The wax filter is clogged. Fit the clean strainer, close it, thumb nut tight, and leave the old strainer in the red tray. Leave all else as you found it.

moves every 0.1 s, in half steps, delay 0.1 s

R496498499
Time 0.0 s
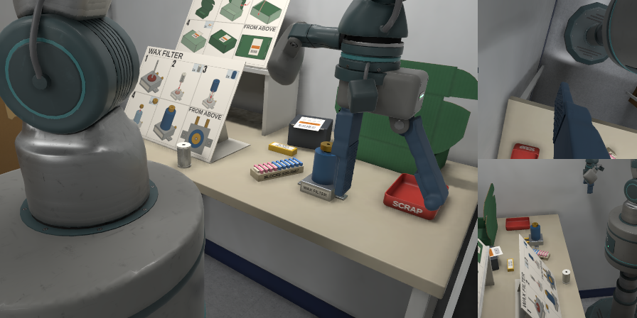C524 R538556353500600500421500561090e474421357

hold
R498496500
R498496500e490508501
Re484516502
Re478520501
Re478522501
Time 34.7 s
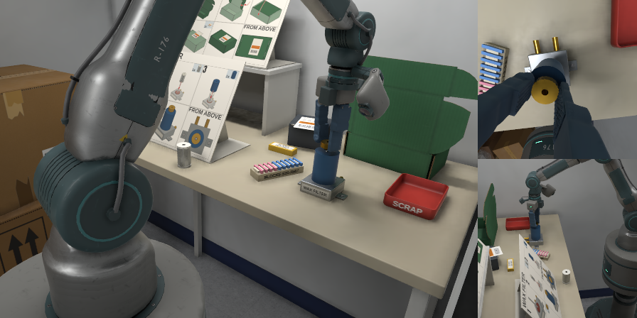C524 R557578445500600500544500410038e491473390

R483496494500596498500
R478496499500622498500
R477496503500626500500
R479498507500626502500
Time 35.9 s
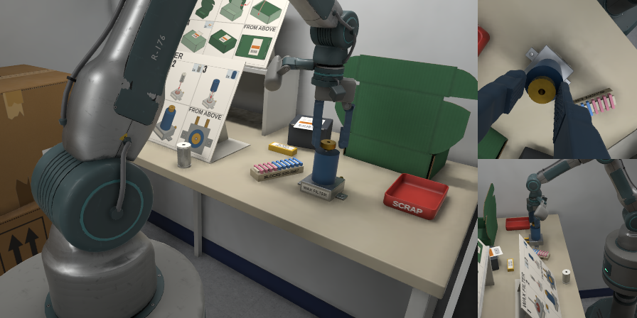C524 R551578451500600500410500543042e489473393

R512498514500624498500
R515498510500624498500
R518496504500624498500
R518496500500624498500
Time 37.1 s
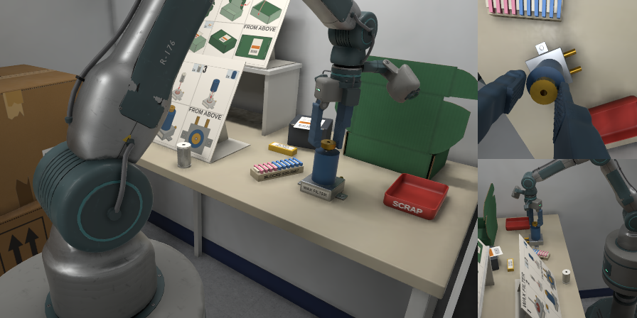C524 R560578450500600500599500513042e494475393

R490496483498616500487
R491498491500576500500
R492498497500522500500
R499498506500454500500
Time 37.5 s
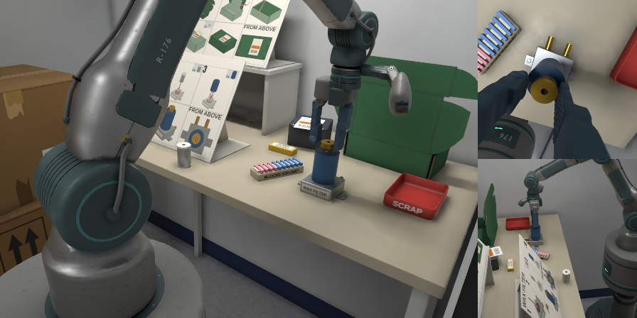C524 R559578447500600501579500439033e492473391

R500498512500402500500
R500498518500378500495
R496498518500374500500
R491498519502374502500
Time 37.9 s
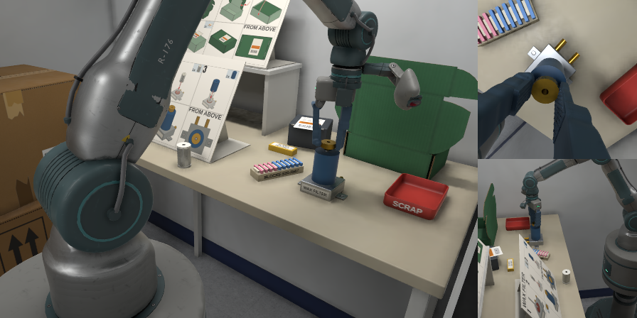C524 R560578449500600499600500501032e493475393

R488498517502374502500
R484498514502376502500
R480498512502376502500
R479498509502376502500
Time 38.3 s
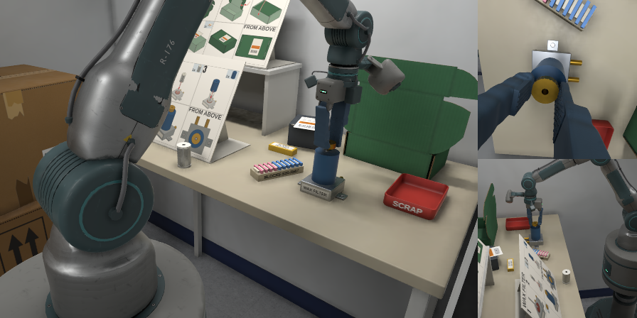C524 R558578452501600500561500579032e492475394

R477498505499374504500
R476498501499376504500
R476498495499376504500
R477498491499376504500
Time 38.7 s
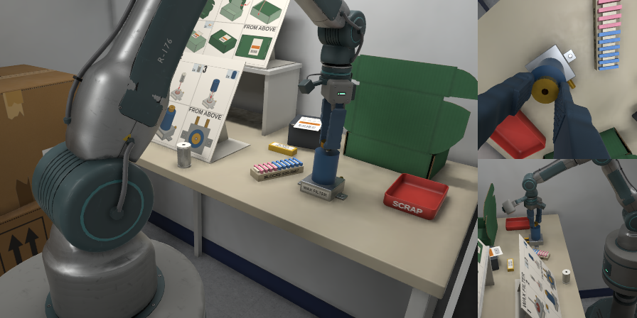C524 R555578453501600500477500597032e490474394

R480498487500374502500
R482498483500376502500
R484498482498376502500
R488498480498376502500
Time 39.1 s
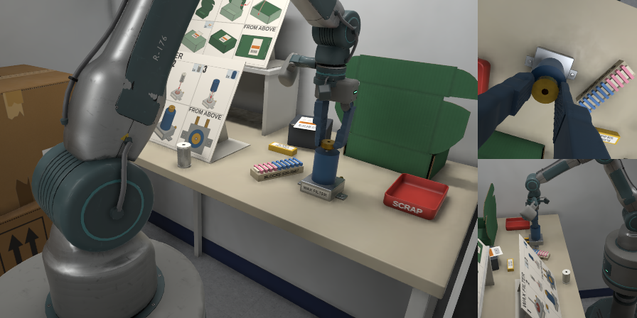C524 R552578451501600501409500542032e488472392

R493498479498376502500
R499498480496376501500
R503498480496376501500
R506498483498374500500
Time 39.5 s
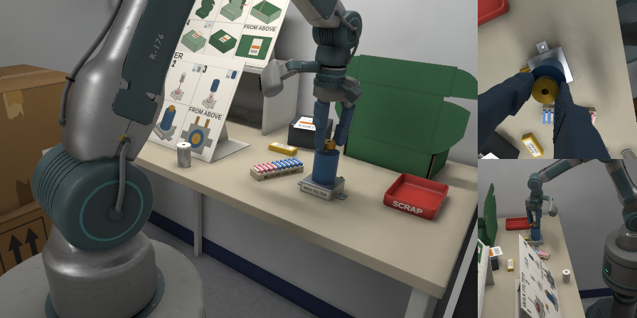C524 R552578448500600501410501456032e488471390

R510498485498374500500
R513498490498376500500
R515498494498376500500
R514498498500376500500
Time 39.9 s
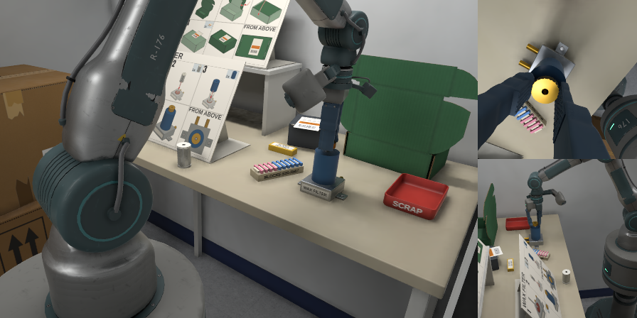C524 R555578445499600500479500402032e490472390

R514498502500384500500
R508494501500426498500
R502492500500470498500
hold
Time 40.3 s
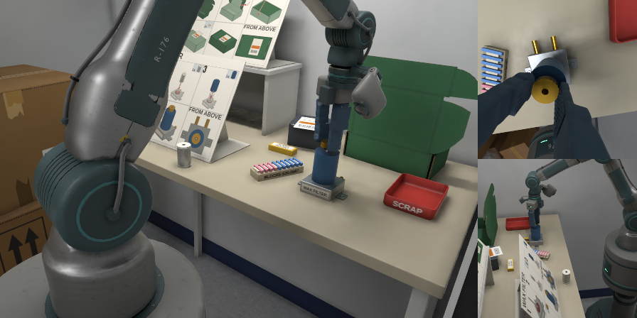C524 R557578445500600500544500410032e491473391

hold
hold
R498482500
R496468497500504500500
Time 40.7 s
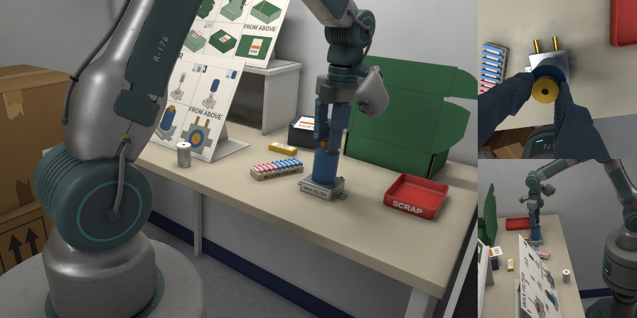C524 R557577446500600500544500410032e490472390

R485466492500520500500
R474476486500540500500
R460490481500560500500
R453498476500572500500
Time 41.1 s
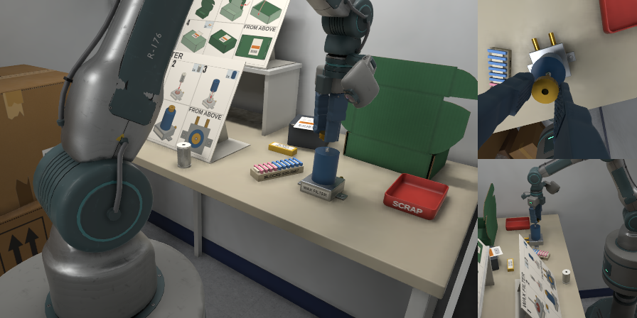C524 R553572443500600500520500402032e486469387

R449504473500578500500
R451506473500578500500
R455510476500578502500
R457514478500580502500
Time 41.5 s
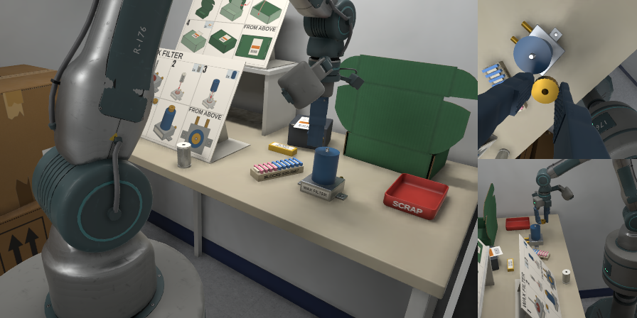C524 R544573439501600500471500404032e481467383

R460518483500580502500
R464522485500580500500
R467528490500580500500
R473534492500580500500
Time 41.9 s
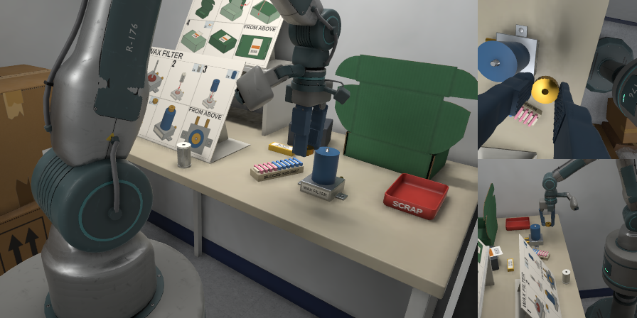C524 R537578435500600500423500436032e477465380

R476538495500578500500
R480542497500578500500
R482546502500580500500
R483548504500580498500
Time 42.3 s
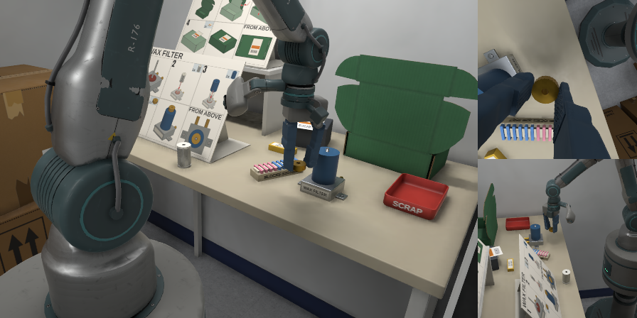C524 R532588435499600499400499495032e478466383

R484548502500574498500
R486546500502566498500
R488544500502548500500
R492538501502528500500
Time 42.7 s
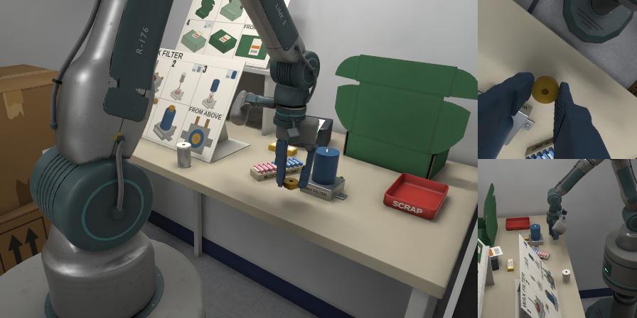C524 R529599435500600500408500540032e481468387

R496522499500512500500
hold
hold
hold
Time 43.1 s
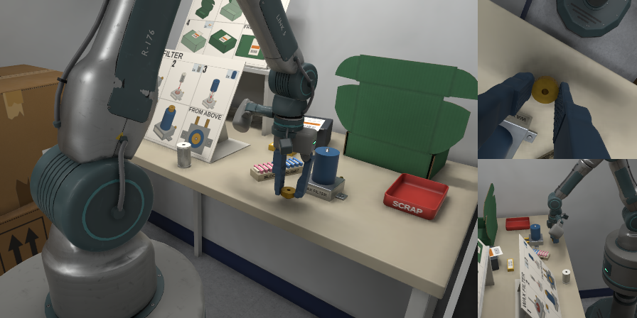C524 R529602435499600500411500545032e482469389

R498508500500500498500
R498518500
R498520498
R500512498500500500515
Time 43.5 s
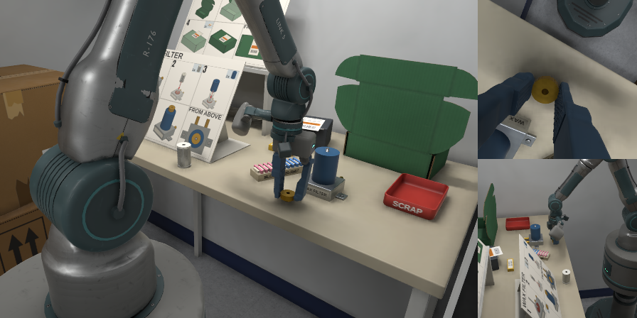C524 R529605435500600500411500545032e484470390

R498506498
R498500500
hold
hold
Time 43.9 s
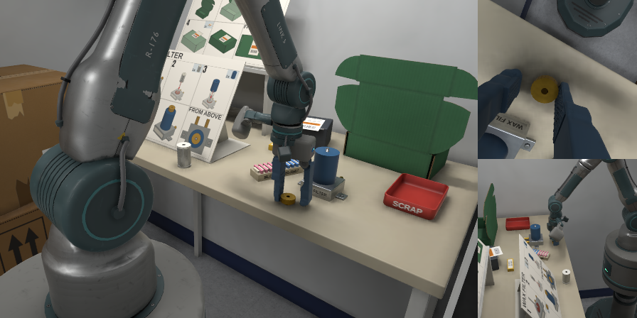C524 R529606435500600500411500545047e484470391

hold
R496484499
R494468501
R496448503502502498500
R503434506504504497531
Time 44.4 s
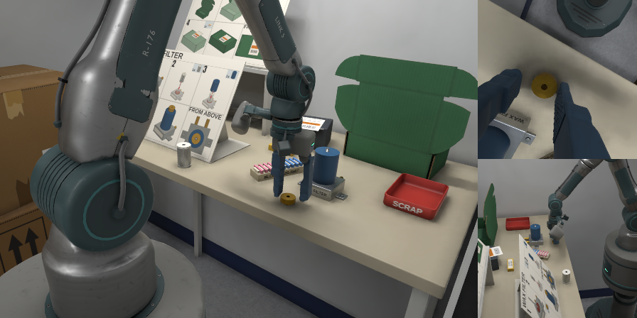C524 R528602436500600500411500545047e483469389

R521424521509514491500
R540422536516526484500
R551424545521532481500
R554426546525534479500
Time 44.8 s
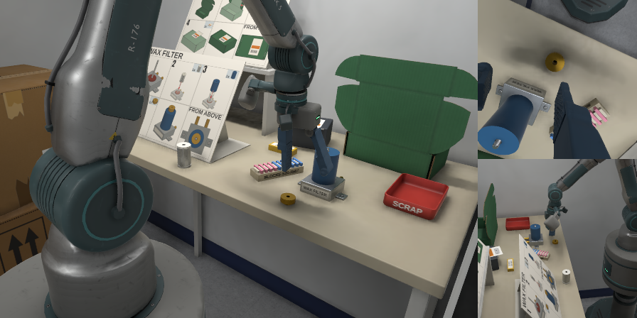C524 R535585442510599509419503559078e475465381

R552430545525532481500
R547440541522528485500
R536468533518518488500
R523498521511510493500
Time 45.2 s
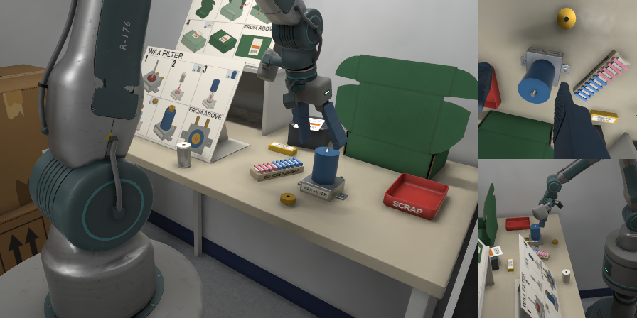C524 R545574451524595521433500574078e473464379

R511508510504504497500
R504502503
hold
hold
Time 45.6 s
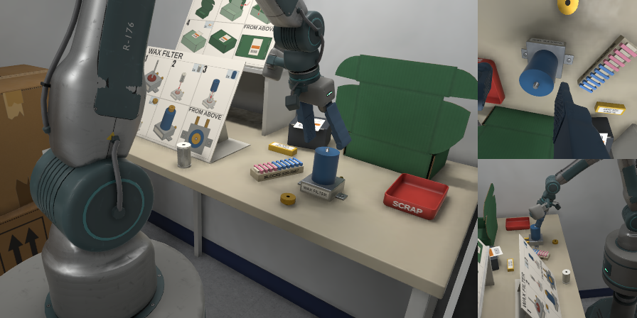C524 R547575452525594522434500575078e474464380

R502514502
R507530505
R511544508
R513546510
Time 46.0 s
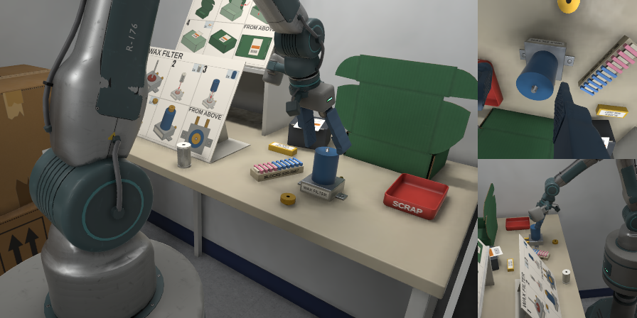C524 R548580453525594522434500575078e477466383

R511548510
R511546510
R511542510
R509534507500500498494
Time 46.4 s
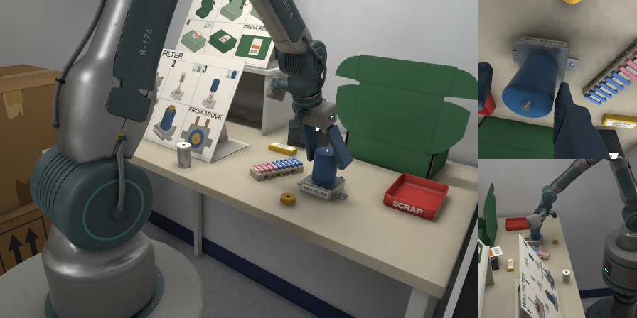C524 R551591456525594522434500575078e483469389

R506518501
R503504496
hold
hold
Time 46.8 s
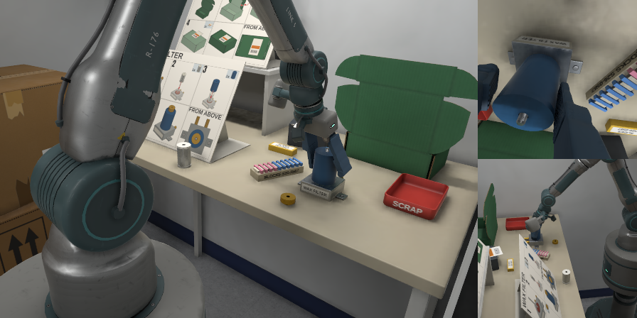C524 R552593456526594522434500575072e484470391

R498498498500500500485
hold
hold
hold
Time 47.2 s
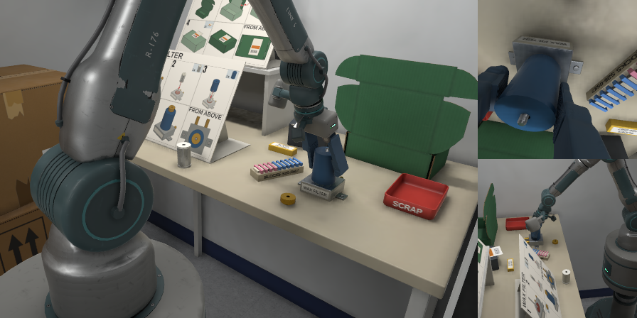C524 R552593456526594522434500575062e484470390

R498498500500500500493
R498498500500500500504
hold
hold
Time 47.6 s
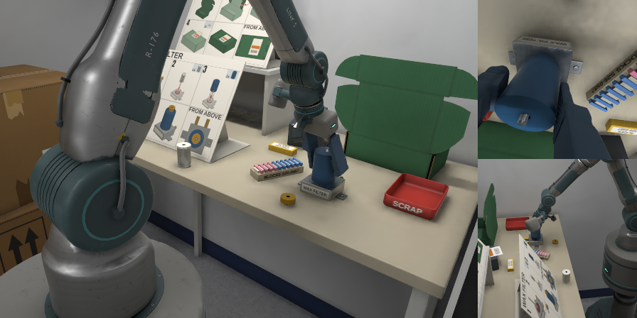C524 R552593456526594522434500575062e484470390

hold
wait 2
R498484498
R498466498
R500442500
